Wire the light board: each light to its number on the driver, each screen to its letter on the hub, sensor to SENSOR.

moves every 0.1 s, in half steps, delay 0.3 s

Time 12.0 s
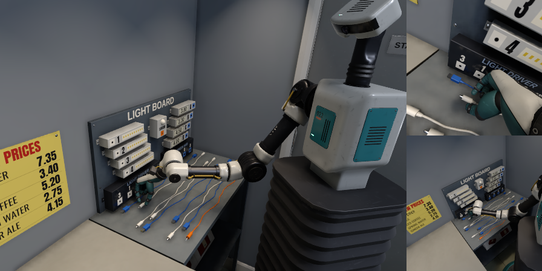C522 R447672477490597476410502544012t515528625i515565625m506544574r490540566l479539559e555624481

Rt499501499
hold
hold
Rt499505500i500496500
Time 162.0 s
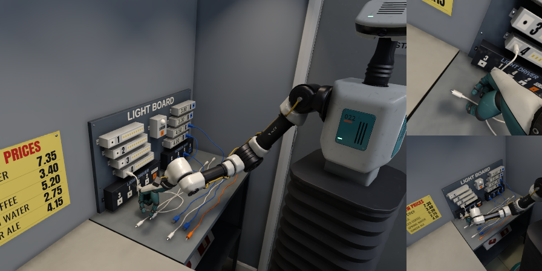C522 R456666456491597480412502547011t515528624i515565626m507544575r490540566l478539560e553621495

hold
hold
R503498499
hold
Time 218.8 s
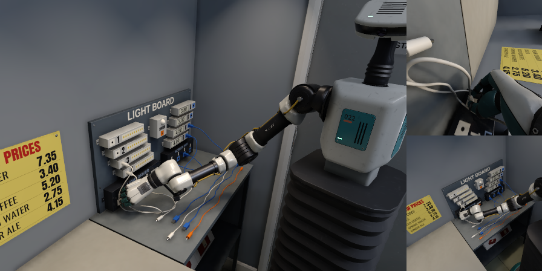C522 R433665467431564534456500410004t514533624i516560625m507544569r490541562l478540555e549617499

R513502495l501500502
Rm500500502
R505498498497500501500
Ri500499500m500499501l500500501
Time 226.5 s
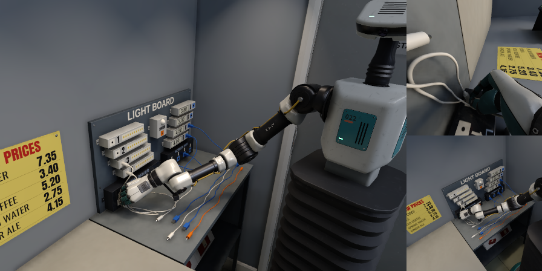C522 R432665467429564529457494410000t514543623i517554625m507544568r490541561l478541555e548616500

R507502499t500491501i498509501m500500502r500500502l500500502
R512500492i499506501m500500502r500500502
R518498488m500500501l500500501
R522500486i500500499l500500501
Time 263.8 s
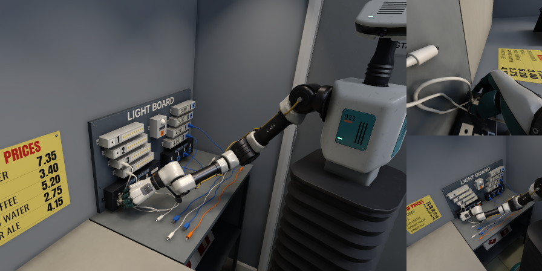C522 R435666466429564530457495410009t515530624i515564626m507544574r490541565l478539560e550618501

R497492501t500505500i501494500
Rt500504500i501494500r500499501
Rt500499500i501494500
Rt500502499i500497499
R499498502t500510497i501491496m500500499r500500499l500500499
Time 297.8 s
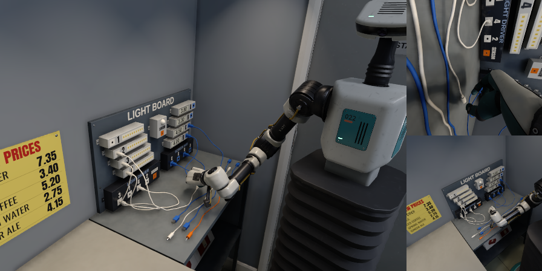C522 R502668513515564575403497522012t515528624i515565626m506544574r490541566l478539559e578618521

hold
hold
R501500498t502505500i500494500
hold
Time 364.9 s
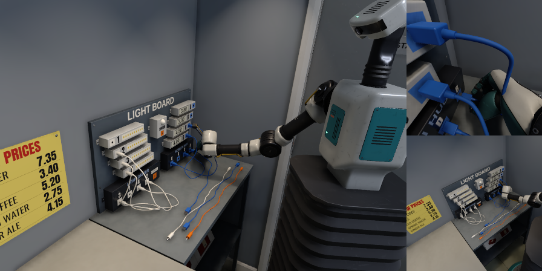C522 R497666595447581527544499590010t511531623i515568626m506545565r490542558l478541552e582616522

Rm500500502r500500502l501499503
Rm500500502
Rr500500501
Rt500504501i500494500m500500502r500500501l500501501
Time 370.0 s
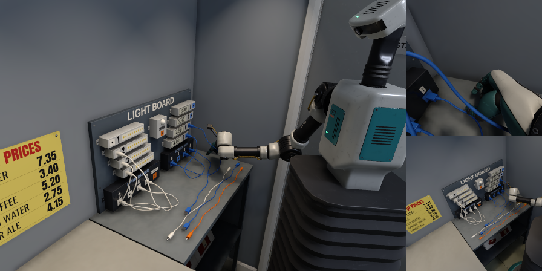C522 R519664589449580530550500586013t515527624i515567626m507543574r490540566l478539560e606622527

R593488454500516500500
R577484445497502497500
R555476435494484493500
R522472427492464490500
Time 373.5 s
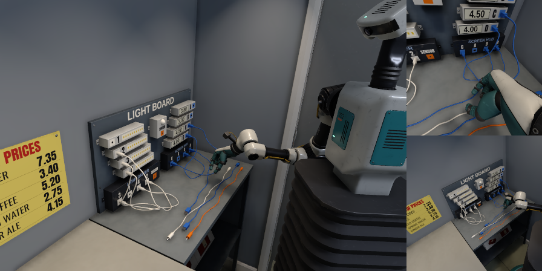C522 R520653518461587469452510587013t515527624i515567626m507543574r490540566l478539560e631624513

hold
hold
hold
hold
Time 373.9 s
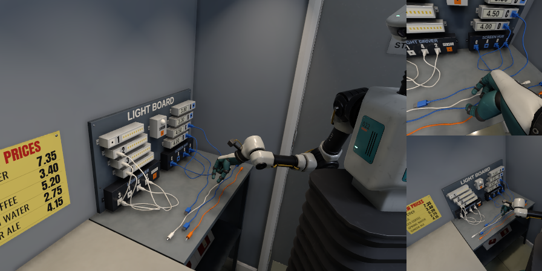C522 R523652500462587468449509585013t515527624i515567626m507543574r490540566l478539560e633623503

hold
hold
hold
hold
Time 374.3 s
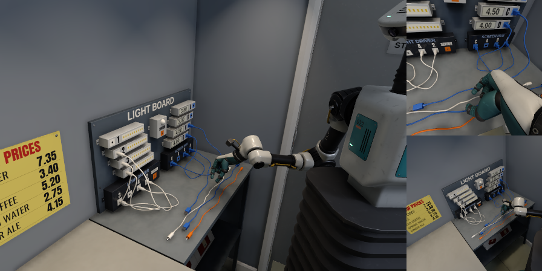C522 R522653503463587467449510585013t515527624i515567626m507543574r490540566l478539560e632623503

R478504486499488502500
R457508468498472504500
R436514447497458507500
R426520436495448511500
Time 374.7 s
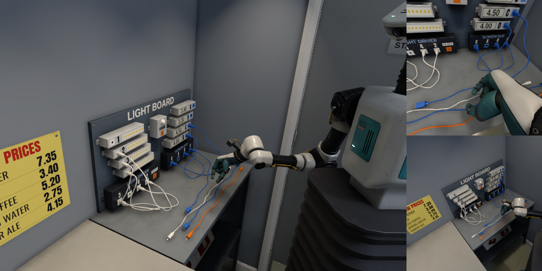C522 R522653502462587468449510585013t515527624i515567626m507543574r490540566l478539560e633623503

R422526430496444514500
R427530434496444514500
R445534447498454514500
R461534460497466512500
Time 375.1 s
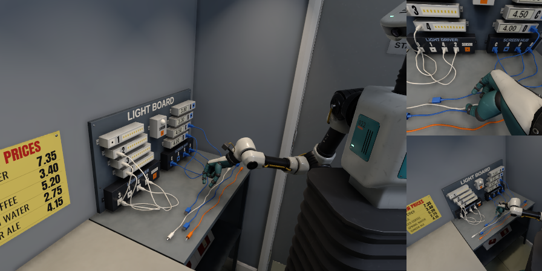C522 R512656493468585457429509570013t515527624i515567626m507543574r490540566l478539560e625627497

R481524478499480506500
hold
hold
hold
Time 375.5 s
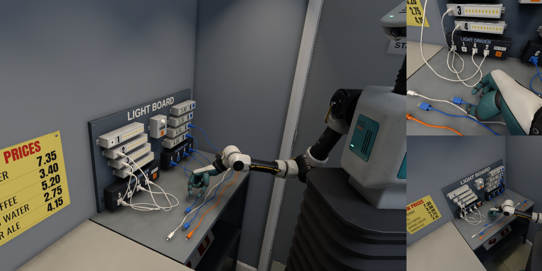C522 R500662483476581447410503544013t515527624i515567626m507543574r490540566l478539560e614628492

hold
hold
hold
R503498497
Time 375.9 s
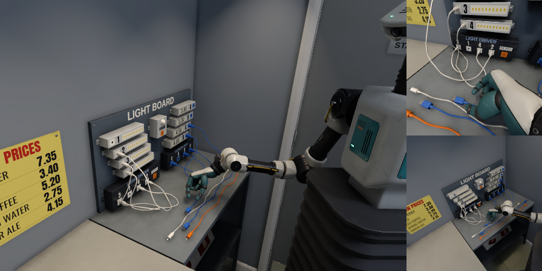C522 R499664482478581446409502540013t515527624i515567626m507543574r490540566l478539560e613628491

hold
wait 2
R494506489
R490514478
R487518470500498500500
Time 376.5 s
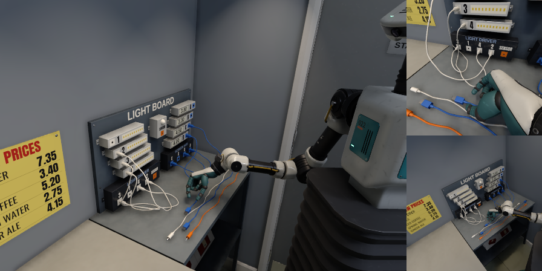C522 R499664481478581446409502540013t515527624i515567626m507543574r490540566l478539560e613629491

R487518470
R488524473
R488528477
R494528484
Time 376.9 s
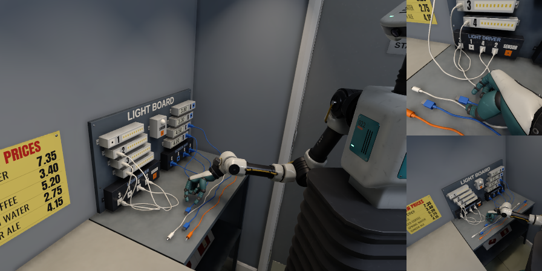C522 R497667478478581445408502540013t515527624i515567626m507543574r490540566l478539560e612630487

R497522492
R502512496
hold
Ri500502500
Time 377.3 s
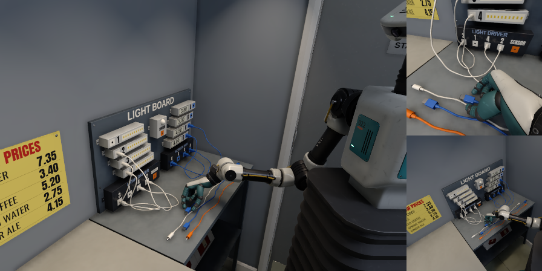C522 R495672474478581445408502540013t515527624i515567626m507543574r490540566l478539560e609631482

hold
Rt499500500
Rt499505500i499496500
hold
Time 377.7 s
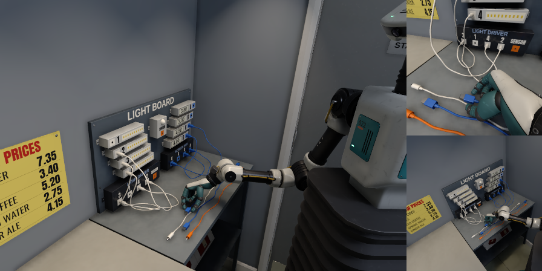C522 R495673474478581446408501540013t516527624i515566625m507543574r490540566l478539560e609631481

R501504498i500496500
Rt500505500i501494500
hold
Rt499505500i500495500
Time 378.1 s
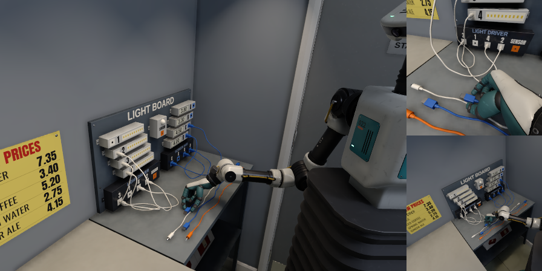C522 R495673474477581446408501540008t515531624i515564626m507543574r490540566l478539560e609631481

Rt500506498i501493498
Rt501518494i503481493m500500497r500500498l501500498
Rt502529488i505470487r500500497
Rt503533486i506468485m500500497l501500497
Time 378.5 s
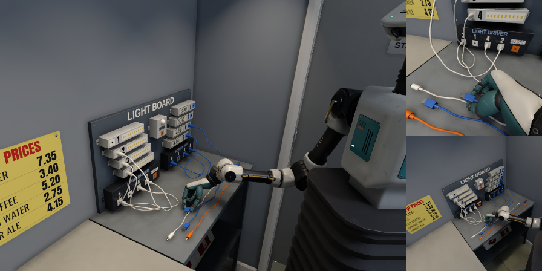C522 R495673474477581445408501540005t516533625i516561626m507543574r490540566l478539560e608631481

Rm500500497r500500497
Rm500500497r500500497l501500498
Rt503532485i506469484m500500497r500500497l501500498
Rt503533485m500500497r500500497l500500498
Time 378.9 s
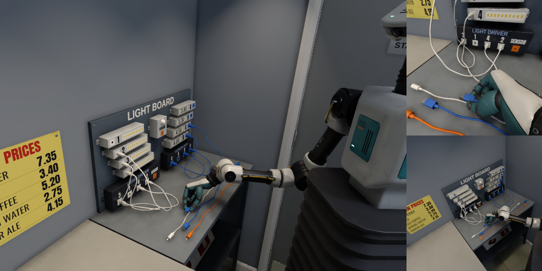C522 R495673474478581445408501540002t516534625i516559626m507544571r490540563l479539557e608631481

R503500497
R503492497m500500497r500501497l500500498
R502480496
R501466498t502529487i505471486m500500497r500501498l500501498
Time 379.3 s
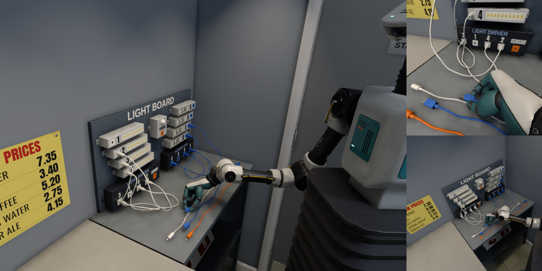C522 R495673474478581445408501540002t516534625i516559626m507544567r490540560l479540554e608631481

R501466498t502521492i504479491r499501498l500501498
R501478498t501516495i502484495m500501498
Ri499484494r500501499l500501499
Rr500502499
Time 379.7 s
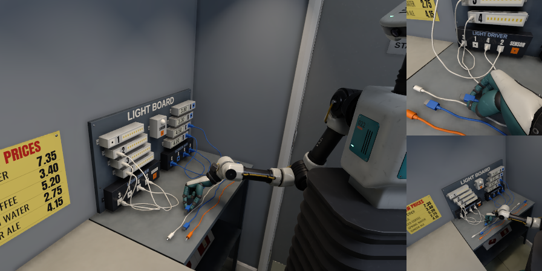C522 R495669474478581445408502540002t515534625i517559626m507544564r490541557l479540552e609631482

Rt506516495
hold
Rt504516495i502483494
hold
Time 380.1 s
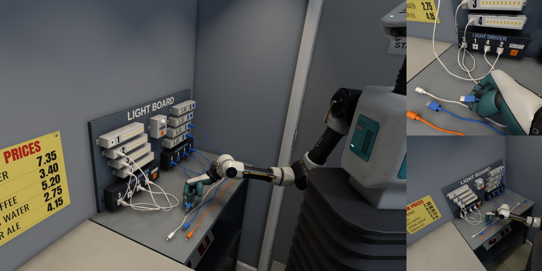C522 R495668474478581445408502540003t512534624i517559626m507545563r490543556l478541551e609631482

Rt501516495
R503496499
R514478504500506500500
R531454509501516498500
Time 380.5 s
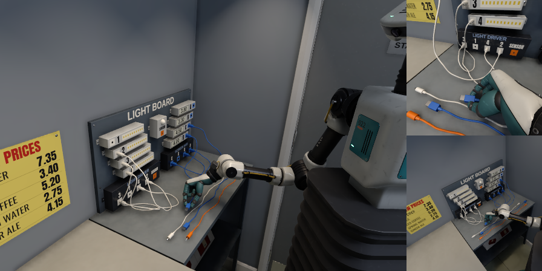C522 R495668474478581445408502540003t513534625i516559626m507545563r490543556l478541551e609631482

R548428526502528495500
R558412546505538494500t502517495i502482493
R557404567507544494500t502520493i503479491
R553408583507548494500t503523491i504476489
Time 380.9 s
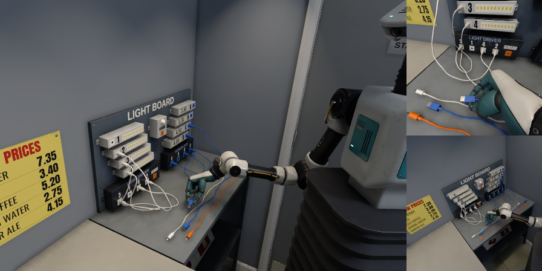C522 R499663475475581447411503546003t510534624i517559626m507545563r490543556l478541551e612631483

R544414592507550494500t505526490i505473488
R540418597510554493500t507529488i504472486
R533422598511554496500t510531487i505470484
R527426602512554497500
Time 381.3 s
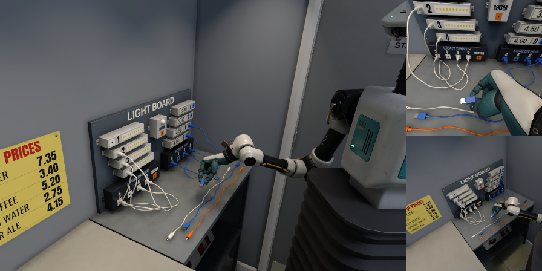C522 R509645490464584460429503570001t506535624i517557626m507545563r490543556l478541551e621629492

R517428609512554497500
R507434611512552499500t517530488i503474486
R499440616511552500500
R494450620511552500500t520527490i503477487
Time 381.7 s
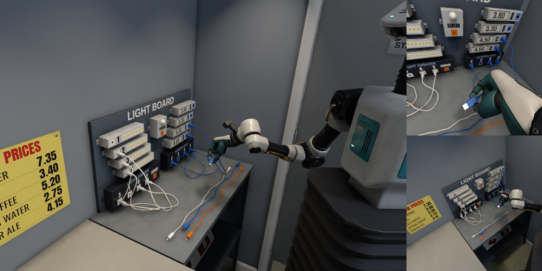C522 R516631510455587480458499591000t499538622i518553624m507545563r490543556l478541551e622620509

R493458624509552500500t522523492i502482490
R493468624508550501500t514512495i501497498
R494476625507548503500t509509496i501499500
R496482617505544504500t506485509i496519512m499498512r500497510l501498509
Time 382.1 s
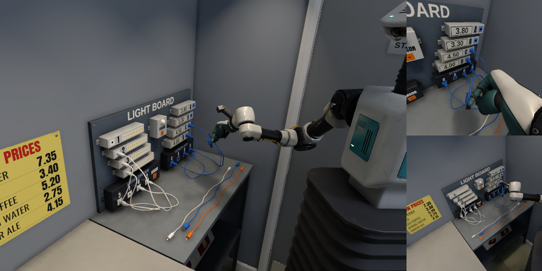C522 R516620534452588502492493599000t508556616i520532613m507546562r490543556l478541551e617608523

R499488572503526503500t505483509
R499494526t505486507
Rt506492504i498511505r500500503
Rt507495502i499505502m500500498r500501498l500500498
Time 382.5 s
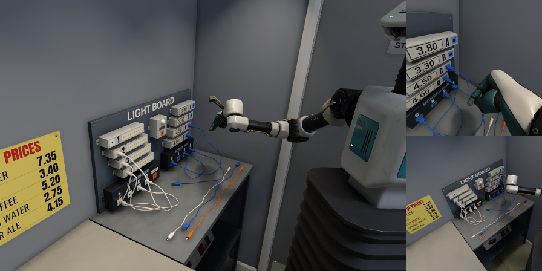C522 R515616559454587519523490597000t509552619i519537619m506544568r490541561l479540555e610601528

R494506493499496502500t507494502i500506503r500500498l500500498
R480528482497488503500t506488503i499513504m500500499r500500499
R464556468495478502500t506480504i498523504m500500501r500500502l500500501
R450580451492470503500t505478504i498527505m500500502r500500502
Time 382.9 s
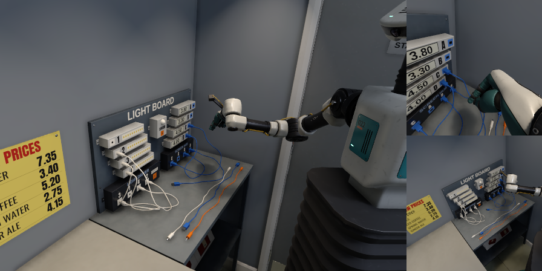C522 R515616560454586521524490597000t508550621i519540622m506544573r490541564l479539559e609600528

R442592439491464505500t505482503i499523503
R441594427492462507500i499510500
R446588421497464507500t501497500
R450584412499466508500
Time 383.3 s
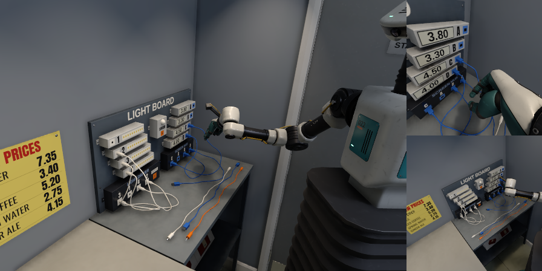C522 R507628553450586509509494599006t513532624i517562626m506544573r490540565l478539559e608607522

R455580405498466510500
R461578401496468509500t501500500i499500500
R466576415492472507500
R470572445491478505500i499500500
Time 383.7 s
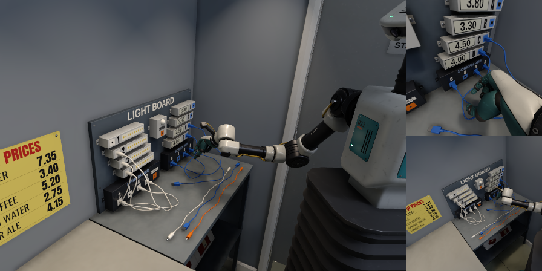C522 R496646537446584494485497599013t514527624i517567626m506544574r490540566l478539559e606619507

R478554477493486501500
R490528493
hold
R503496499
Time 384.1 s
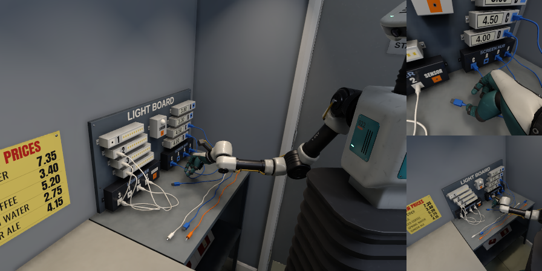C522 R489661523445581481468500595013t514527624i516567626m506544574r490540566l478539559e604626494

R503496499
hold
R491504496
R479514493
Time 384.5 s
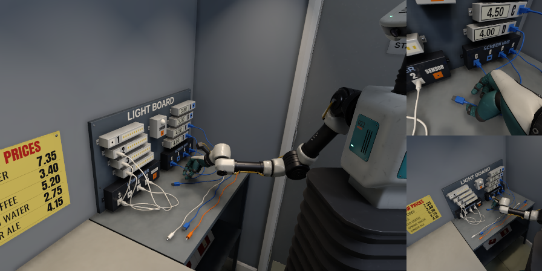C522 R488663523445581479466502594013t514527624i516567626m506544574r490540566l478539559e603626493

R472518490500502500500
R472520490
R475524491
R479528493
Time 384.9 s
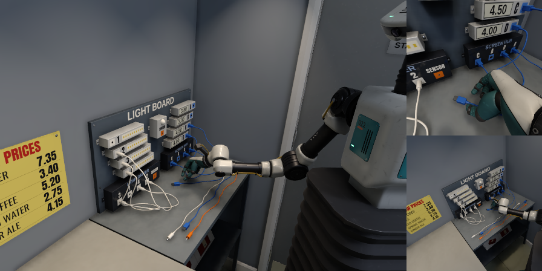C522 R486666522445581479467501594013t515527624i516567626m506544574r490540566l478539559e601626491

R487526494
R493522497
R498512499
hold
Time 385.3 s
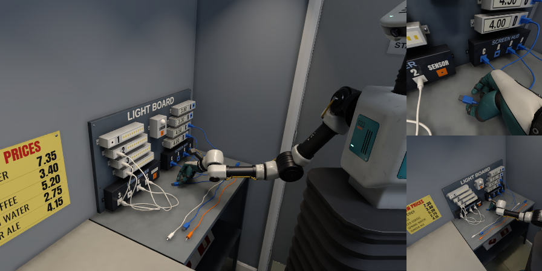C522 R481671521445581480467502594013t515527624i516567626m506544574r490540566l478539559e594625487

Ri499501500
hold
hold
Rt500504500i500496500
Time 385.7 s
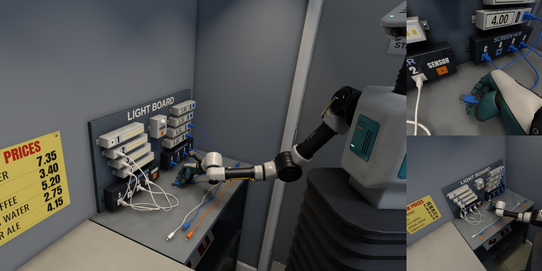C522 R480673521445581480467501594013t515527624i515566625m506544574r490540566l478539559e592625486

hold
Rt500504500i500495500
Rt500504500i500494500
Ri500494500
Rt499504500i500494500
Rt500503499i501494498
Rt501515495i502483493m500500498r500500498l501500499
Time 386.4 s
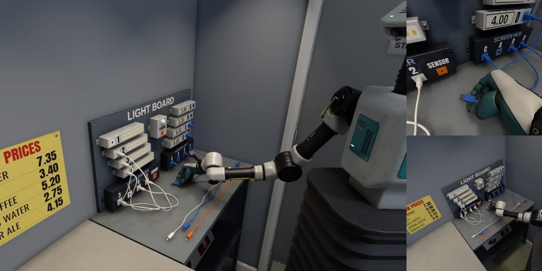C522 R480673521444581480467501594007t516531624i516562626m506544574r490540566l478539559e592625486

Rt503525489i505474487m500500497r500500497l501500497
Rt503530487i506471486
Rm500500497r500500497
Rm500500497r500500497l501500498
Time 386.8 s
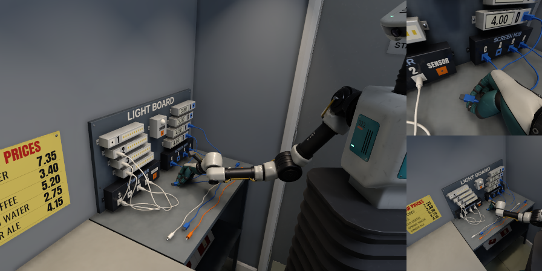C522 R480673521445581480467501595004t516532624i516559625m506544574r490540565l479539559e592625486

Rm500500497l501501498
Rm500500497r500500497l500500498
R503498497m500500497l500500498
R503490497m500500497r500501497l500500498
R503480499
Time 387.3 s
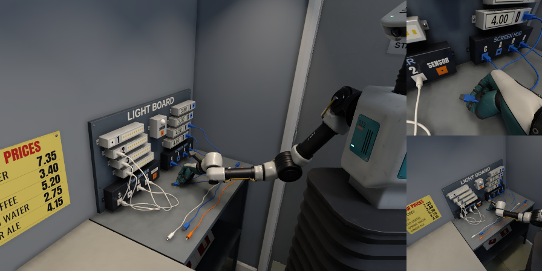C522 R480673521445581480467501594003t516533624i516558625m506544569r490540560l479540555e592625486

R501466498t502523491i504478490m500500497l500501498
R503464499t501515495i503486495r499501498
Rt501513496i502487495m500500497
R503488499m500501498r499501499l500501499
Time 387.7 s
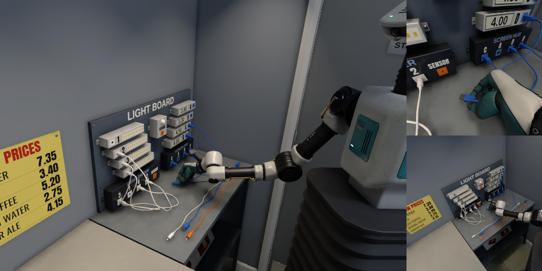C522 R480671521445581480467502595003t515534624i516558625m506544566r490541558l479540552e593625486

Rr500502499
hold
hold
R501496498
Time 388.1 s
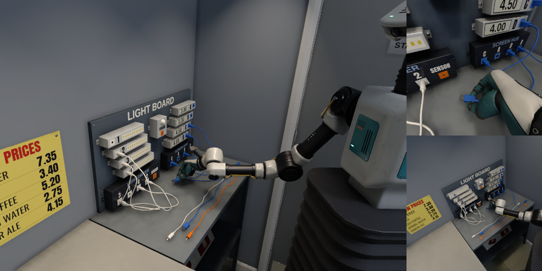C522 R480668521445581480467502595004t515533624i516559625m506545562r490542556l478541551e594625487

hold
R501494498
hold
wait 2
R508466497501504503500t503514496i502487496m500500501
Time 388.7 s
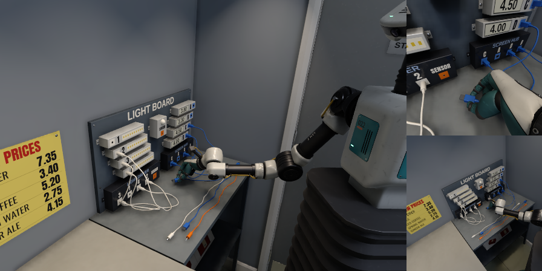C522 R480668521445581480467502595004t515533624i516558625m506545562r490543555l478542551e593625487

R514434498501508503500
R523398497503512503500
R528380497502514501500t502515495i502485494
R531368503503516503500t502518494i503482493
